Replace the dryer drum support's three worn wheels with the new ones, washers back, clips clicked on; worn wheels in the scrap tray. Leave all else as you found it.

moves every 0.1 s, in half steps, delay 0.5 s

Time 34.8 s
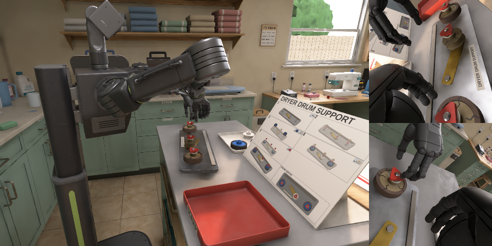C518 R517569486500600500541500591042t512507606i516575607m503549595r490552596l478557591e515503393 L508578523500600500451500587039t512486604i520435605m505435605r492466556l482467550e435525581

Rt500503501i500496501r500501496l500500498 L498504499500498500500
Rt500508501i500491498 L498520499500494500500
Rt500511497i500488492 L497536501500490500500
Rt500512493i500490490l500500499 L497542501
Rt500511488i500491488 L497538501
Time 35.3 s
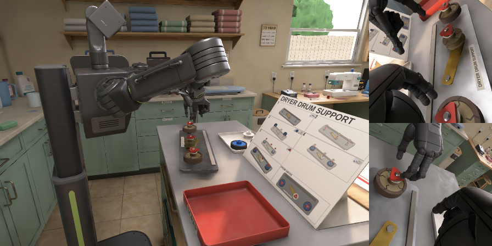C518 R517569486500600500541500591060t512489603i513587604m505536564r492533559l483533553e515503393 L508578523500600500451500587039t512486604i520435605m505435605r492466556l482467550e435525581

Rt501510489i500496494 L496526500
Rt500505493i500497496 L496514499
Rt500504496i500497498
Rt500503499
Rt500502500l500500499 Lt501499500i500501500
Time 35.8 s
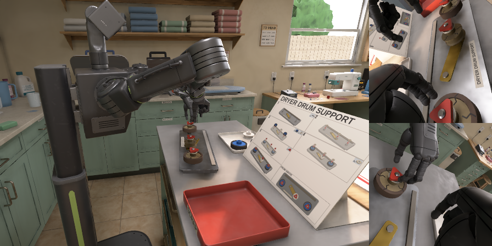C518 R517569486500600500541500591039t513503600i513573597m505536562r492534555l482533550e515503393 L508583524500600500448500585039t512486604i520435605m505435605r492466556l482467550e435527581

Rt500501500 Lt501494500i500507500m500506500
Rt500501500 Lt500488500i500512500m500511500
Lm500511500
Rl500500501 Lt500498500i500500499m500499500r500500499
Lt501493498i499501498m500500498r500500498l501500498
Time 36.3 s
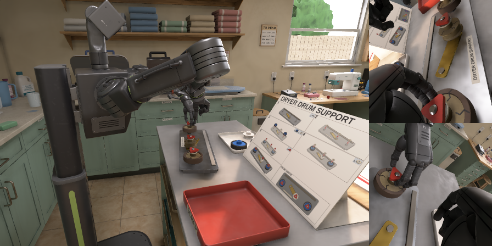C518 R517569486500600500541500591027t513512591i513566591m505536562r492534555l482533550e515503393 L508586524500600500447500585039t512486604i520435605m505435605r492466556l482467550e435528581

Lt501492498i499501499m500501498r500500497
L498490499t501490498i499506499m500505498
L500476500m500506499r500500498l500500498
L509460504r500500498
L522446510r500500498l500500498
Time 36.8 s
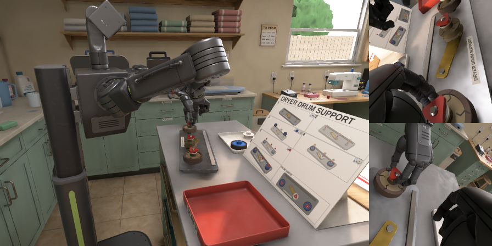C518 R517569486500600500541500591026t513513591i513566591m505536562r492534555l482533550e515503393 L508586523500600500447500585030t512482605i520440605m505439605r492466555l482467549e435528581

R496504511 L550452526r500500498l501499498e530484484
R490510531 L583466540
R486518559 L609482552r500500498l500499498
R482526587 L623494560
R475532610 L625498560r500500498l500500498
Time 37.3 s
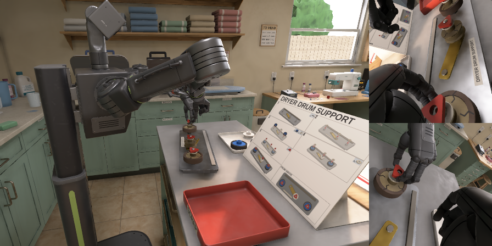C518 R517569486500600500541500591026t513513591i513566591m505536562r492534555l482533550e515503393 L509581524500600500447500585029t513482604i520440605m506440605r492467552l482467546e435526581

R470536623e521514643 L620500561e594522427
R467536625e512516644 L601500549
R468536623 L578498538r500499499l500499500
R473530605 L549500523
R478524581 L525500512
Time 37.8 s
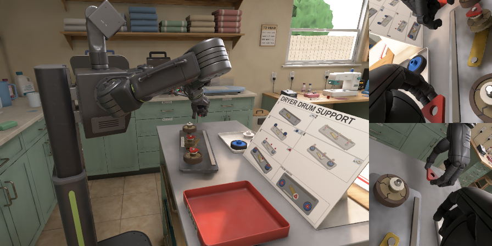C518 R515572497500600499541501591026t513513591i513566591m505536562r492534555l482533550e519503406 L529577534499600500447500585029t513482604i520440605m506440605r492467549l482466544e447528574

R484516552
Lr499499499
R496502511
hold
hold
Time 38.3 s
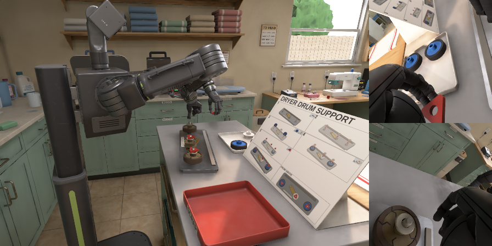C518 R510579519500600499541501591026t513513591i513566591m505536562r492534555l482533550e520506430 L543577541499600499447500585029t513482604i520440605m506440605r492466548l482465543e460530563

L498498499
hold
hold
hold
hold
R500498496 L499498497
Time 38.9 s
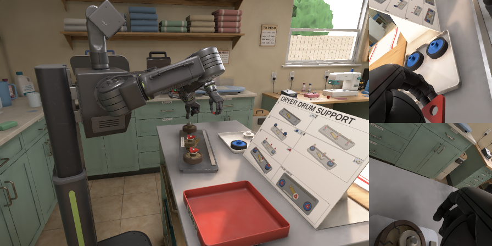C518 R509580523500600500541500591026t513513591i513566591m505536562r492534555l482533550e520507434 L544577541500600500447500585029t513482604i520440605m506440605r491465547l482465543e460530563

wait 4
R497518497t501503499i501496500
R497538497t500502500i500498500l500500499
R495558496t500505499i500495499m500500498r500500498l500500498
R497566497t500502500i500498500m501500500r499500500l501500500
R497562497t500500499i500498500
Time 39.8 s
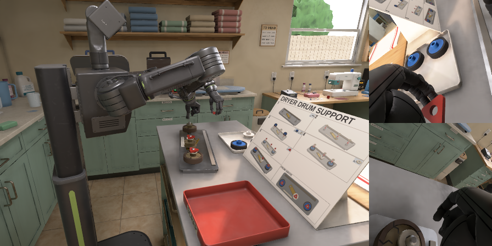C518 R510580523500600500541500591026t513513591i513566591m505536562r492534555l482533550e520507434 L544577541500600500447500585029t513482604i520440605m506440605r491465547l482465543e460530562

R497552497t500499500i500500501m500500501r500500501l500500501
R497534497i500499500
Rt500503500i500496499m500500499r500500499l500500499 Lt502490498i500505499m499505499r500499500
Rt500499501i500499500m500500501r500500501l501500500
Rt501500500i500502500m500500502
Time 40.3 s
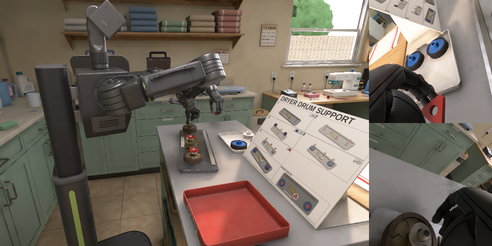C518 R509589522500600500541500591020t513517590i514562591m506536562r491534555l482533550e521513435 L544577541500600500447500585029t513482604i520440605m506440605r491465547l482465543e460530562

R498504499r500500501
Rt501506500i501495500
Rt501511500i501491500
Rt500503500i500499500m500500502
Rt500503499i500498499m500500501r500500498l500500498
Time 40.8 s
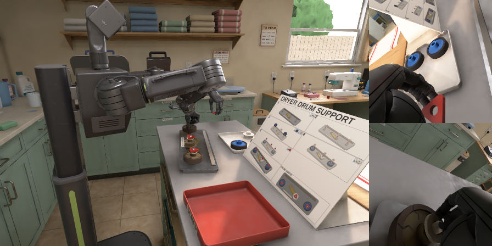C518 R509593522500600500541500591019t513516591i514560591m506537560r492534555l483533550e522516436 L544577541500600500447500585029t514482604i520440605m505440605r491464547l482465543e460530562

Rt500504498i501496498m500500498
Rr500500497l500500498
Rt501506498i501495498m500500498l500500498 Lt500490498m500504499
Rt501507498i501495499m500500498r500500498
R496488499m500500498r500500498l501500498
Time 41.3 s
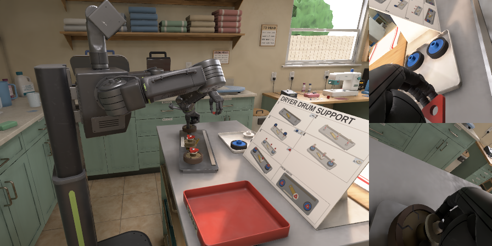C518 R509593522500600500541500591013t514522591i514557591m505537560r492534555l483533550e522516436 L544577541500600500447500585029t514482604i520440605m505440605r491464547l482465543e460530562

R496466499m500500498r500500498
R498438499m500500498r500500498l500500498e490454492
R498414499i501493497m500500498r500500498l500500498e486438486
R504408478e488434465
R515420444500504500500t501507498m500501498r500501498l500501498
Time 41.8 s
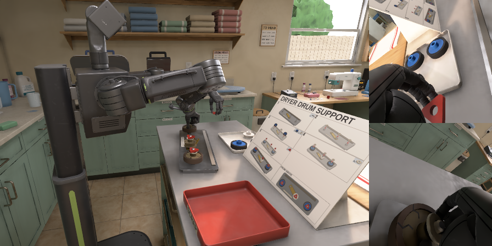C518 R509593522500600500541500591010t514524590i515555591m505537557r492534552l482533547e522517436 L544577541500600500447500585029t513482604i520440605m505440605r491464547l482465543e460530562

R528442404500506500500
R540466372500510500500
R545482354500512500500
R547494349500514500500r499501499l500501499e490502346
R546498346497514501500 Lt499490498i499504500
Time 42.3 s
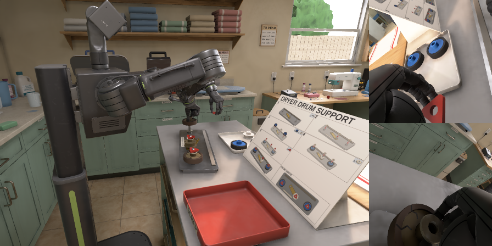C518 R510580520500600500541500591009t515524590i515555591m505537554r492534549l482533544e520507431 L544577542500600500447500585029t513482604i520440605m505440605r491464547l482465543e460530562

R546500346497516501500 L496498499
R546500346497518501500e458546334
R546500346500522500500e447570336
R547500344498524499500e433582338
R547502344498528499500
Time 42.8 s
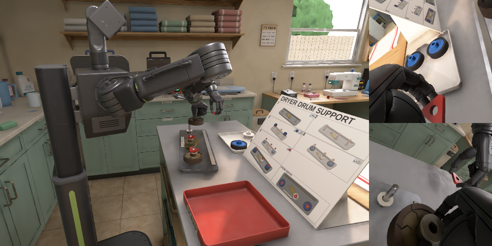C518 R519576495500600501548499588010t515524591i515555591m505538553r491535547l482535543e519505404 L544577541500600500447500585029t513482604i520440605m505440605r491464547l482465543e460530562

R548502345497532501500
R548500347497534501500
R548500347497538501500
R547500344498540499500
R543504343498544499500
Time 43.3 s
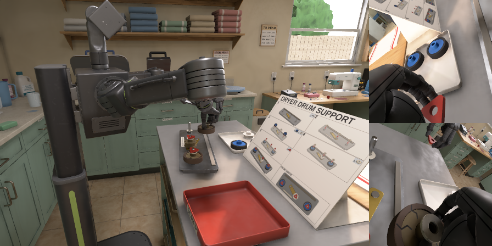C518 R528576466500600501559499580010t515524591i515555591m505538553r491535547l482535543e509516373 L544577541500600500447500585029t512481604i520440606m505439605r491464547l482465543e460531562

R536510343498548499500
R526520343497550501500
R512528344497552501500
R500538348497554501500
R488546352498556499500e387558476
